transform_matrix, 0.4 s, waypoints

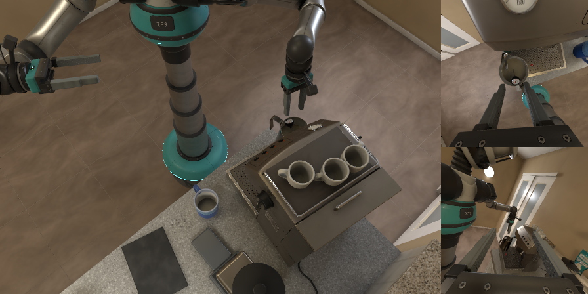R 311 -111 532, -27 96 -7, 90 28 33, 80. L 213 400 257, 18 10 -98, 50 -87 0, 40. Camera 785 230 1165, -42 -5 -90, -8 100 -1
right matrix: -0.341 0.901 -0.270 0.311 -0.028 0.278 0.960 -0.111 0.940 0.335 -0.070 0.532; gripper: 0.080
left matrix: 0.850 0.497 0.177 0.213 0.486 -0.868 0.104 0.400 0.205 -0.002 -0.979 0.257; gripper: 0.040

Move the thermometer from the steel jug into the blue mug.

right matrix: -0.341 0.901 -0.270 0.311 -0.028 0.278 0.960 -0.111 0.940 0.335 -0.069 0.532
left matrix: 0.824 0.542 0.163 0.212 0.530 -0.840 0.115 0.394 0.200 -0.009 -0.980 0.239
